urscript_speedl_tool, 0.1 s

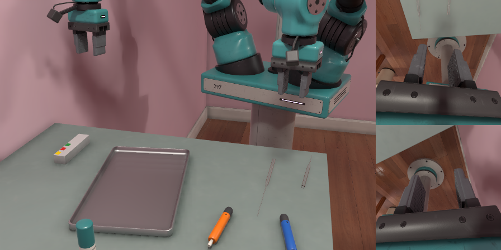R -260 259 1077, -2 100 -5, -88 1 47, 48. L 228 296 851, 0 100 0, -87 0 50, 36. Camera 476, 0 41 91, 100 1 0

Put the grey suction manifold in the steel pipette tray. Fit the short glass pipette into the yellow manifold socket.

speedl(in_tool([0.166, -0.054, 0.159, 0.01, 0.16, -0.31]), a=5) # right
rq_move(125) # right
speedl(in_tool([0.056, -0.097, 0.141, 0.03, 0.05, -0.29]), a=5) # left
rq_move(180) # left
